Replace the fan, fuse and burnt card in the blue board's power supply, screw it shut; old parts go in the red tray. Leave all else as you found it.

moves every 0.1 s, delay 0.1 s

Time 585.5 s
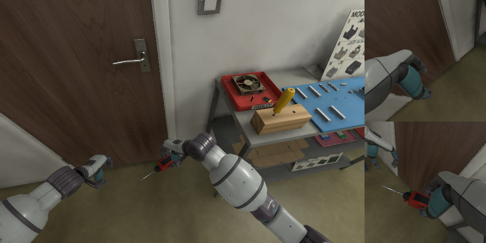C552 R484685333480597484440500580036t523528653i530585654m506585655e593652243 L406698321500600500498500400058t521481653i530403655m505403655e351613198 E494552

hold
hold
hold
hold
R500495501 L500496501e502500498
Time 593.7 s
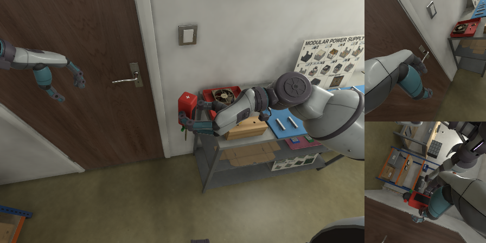C551 R506592327416526548450500413036t522528653i530584654m506585655e654592265 L402596356500600500457500410058t521481653i530403655m505403655e337589245 E494552

B500473503
B500472503
B499471503
B499469503
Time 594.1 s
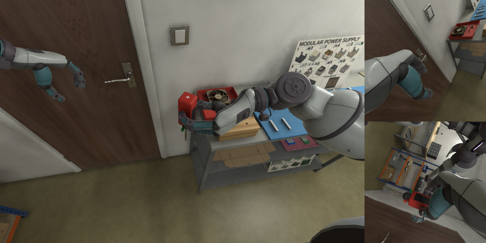C552 R506592327416526548450500413036t522528653i530584654m506585655e655592265 L402596356500600500457500410058t521481653i530403655m505403655e338589244 E494552

B500468503
B500467503
B500466503
B500465504
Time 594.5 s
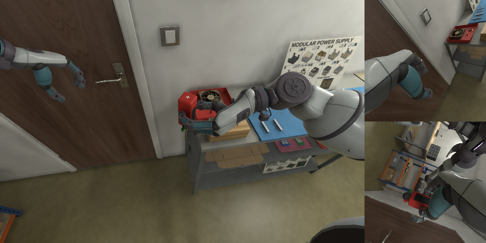C552 R506592327416526548450500413036t522528653i530584654m506585655e654592265 L402596356500600500457500410058t521481653i530403655m505403655e336589244 E494552

B500464504
B499463504
B499463504
B500462504
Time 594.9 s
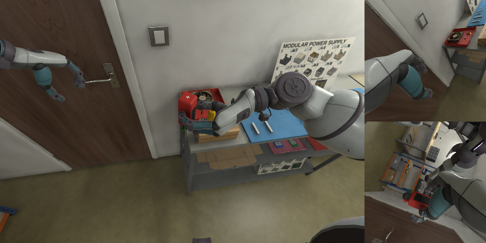C552 R506592327416526548450500413036t522528653i530584654m506585655e655592265 L402596356500600500457500410058t521481653i530403655m505403655e338589244 E494552

B500461504
B500460504
B500459504
B500459504
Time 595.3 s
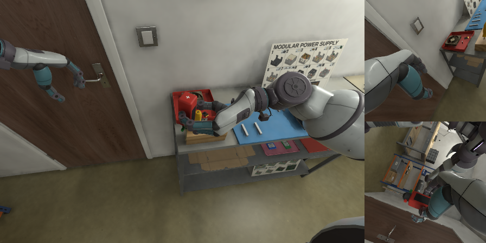C552 R506592327416526548450500413036t522528653i530584654m506585655e655592265 L402596356500600500457500410058t521481653i530403655m505403655e338589244 E494552

B499458504
B499458504
B499457504
B500457504
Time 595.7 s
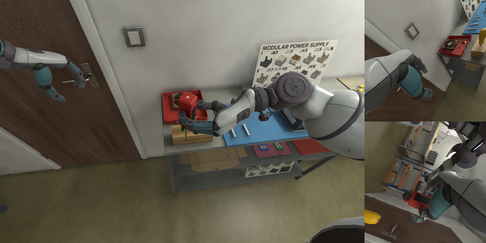C552 R506592327416526548450500413036t522528653i530584654m506585655e655592265 L402596356500600500457500410058t521481653i530403655m505403655e338589244 E494552

R500500500 B500457505
B500456505
B500456505
B500456504
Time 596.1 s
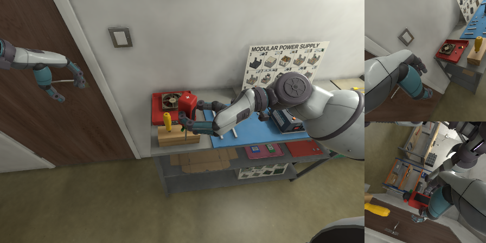C552 R506592327416526548450500413036t522528653i530584654m506585655e655592265 L402596356500600500457500410058t521481653i530403655m505403655e338589244 E494552

B499456504
B499456504
B500456505
Rt502529492 B500456505
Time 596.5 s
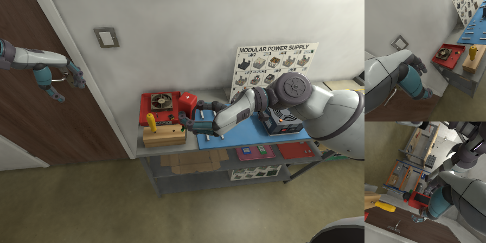C552 R506592327416526548450500413036t522528653i530584654m506585655e653592265 L402596356500600500457500410058t521481653i530403655m505403655e336589244 E494552

B500457504
B499457504
B500457504
B500457505
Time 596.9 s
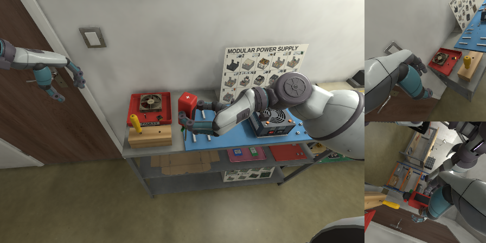C552 R506592327416526548450500413036t522528653i530584654m506585655e653592264 L402596356500600500457500410058t521481653i530403655m505403655e336589244 E494552

B500458504
B499458504
B499458504
B500459505
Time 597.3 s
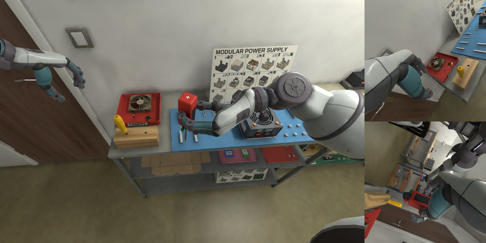C552 R506592327416526548450500413036t522528653i530584654m506585655e655592265 L402596356500600500457500410058t521481653i530403655m505403655e338589244 E494552

B500460504
B500461504
B499461504
B500462504
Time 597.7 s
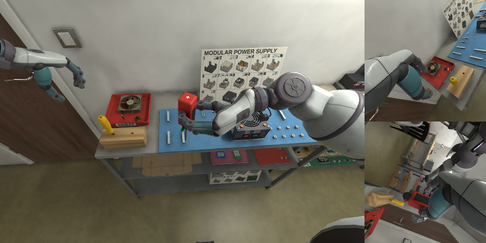C552 R506592327416526548450500413036t522528653i530584654m506585655e653592264 L402596356500600500457500410058t521481653i530403655m505403655e336589244 E494552

B500463504
B500464503
B499465503
B499466503
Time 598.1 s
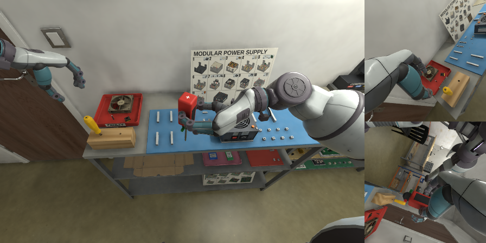C552 R506592327416526548450500413036t522528653i530584654m506585655e655592265 L402596356500600500457500410058t521481653i530403655m505403655e338589244 E494552

B500467504
B500468504
B500469503
B500470503
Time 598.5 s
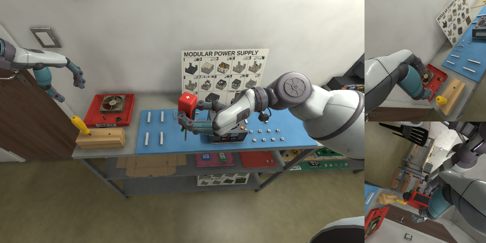C552 R506592327416526548450500413036t522528653i530584654m506585655e655592265 L402596356500600500457500410058t521481653i530403655m505403655e338589244 E494552

B500471503
B500473503
B499474502
B499476502
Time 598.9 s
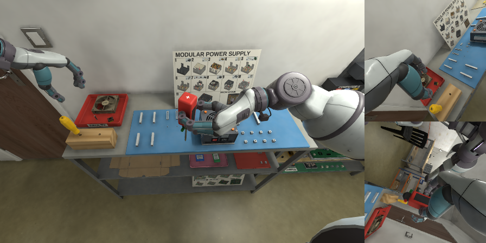C552 R506592327416526548450500413036t522528653i530584654m506585655e655592265 L402596356500600500457500410058t521481653i530403655m505403655e338589244 E494552

B500477503
B500478503
B500479502
B500481501
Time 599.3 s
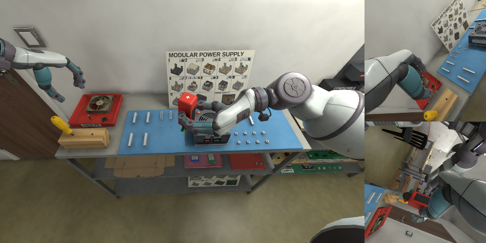C552 R506592327416526548450500413036t522528653i530584654m506585655e655592265 L402596356500600500457500410058t521481653i530403655m505403655e338589244 E494552

B500483502
B500484502
B500485502
B500487501
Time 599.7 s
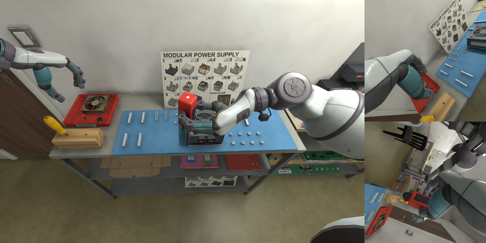C552 R506592327416526548450500413036t522528653i530584654m506585655e655592265 L402596356500600500457500410058t521481653i530403655m505403655e338589244 E494552

B499489501
B499490501
B500492501
B500493501
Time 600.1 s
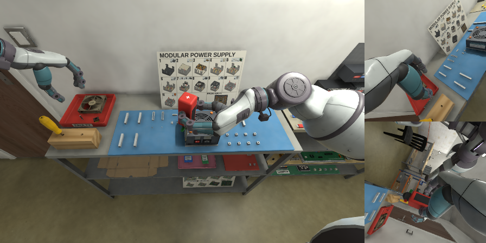C552 R506592327416526548451500413036t522528653i530584654m506585655e655592265 L402596356500600500457500410058t521481653i530403655m505403655e338589245 E494552

B500495500
B500496500
hold
hold
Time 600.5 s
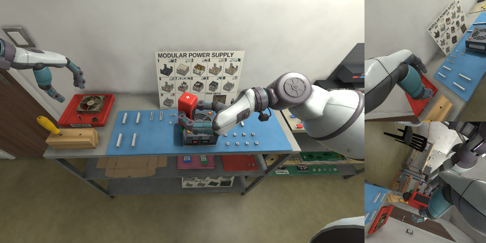C552 R506592327416526548450500413036t522528653i530584654m506585655e655592265 L402596356500600500457500410058t521481653i530403655m505403655e338589244 E494552

hold
E504500
E522496
E551489
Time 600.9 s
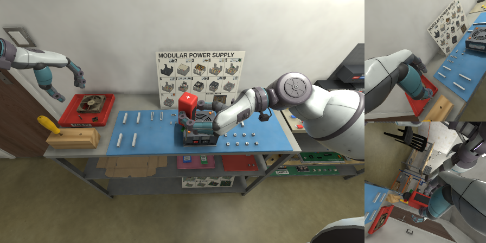C551 R508592327417526549449500414036t522528653i530584654m506585655e656592262 L404596358500600500456500410058t521481653i530403655m505403655e338589247 E495551

E579482
E593479
E584481
E556487
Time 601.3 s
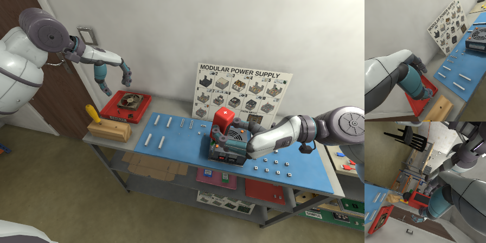C547 R539594318438526574424500436036t522528653i530584654m506585655e658594208 L451598381500600500429500430058t521481653i530403655m505403655e353590298 E514547

hold
hold
hold
hold
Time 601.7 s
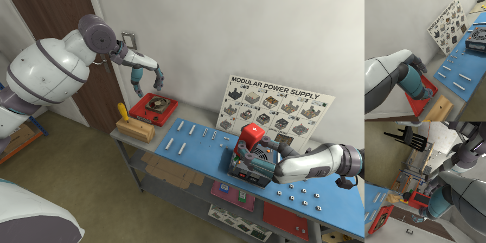C546 R547594313445526580417500444036t522528653i530584654m506585655e655594192 L467598385500600500422500437058t521481653i530403655m505403655e360591312 E520546

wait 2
R489500506500499500500 L488500498500501500500
R477500513500498500500 L475500496500503500500
R465501520500497500500 L461501495500504500500
R459501523500496500500e486524552 L455501494500505499500
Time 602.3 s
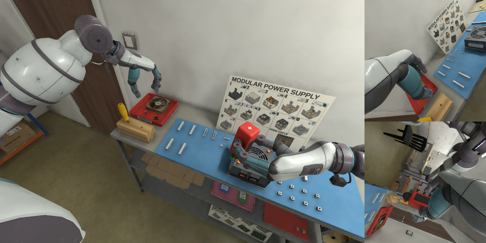C546 R541594317444526579419500442036t522528653i530584654m506584655e651601203 L460598384499600501420500439058t521481653i530403655m505403655e352586306 E520546

R462501522500497500500 L457501494500505499500
R469500518500498500500 L465500495499504500500e473462473
R475501514500498500500 L472500495499503500500e482478478
R475501515500497500500 L472499496500504500500e492508481
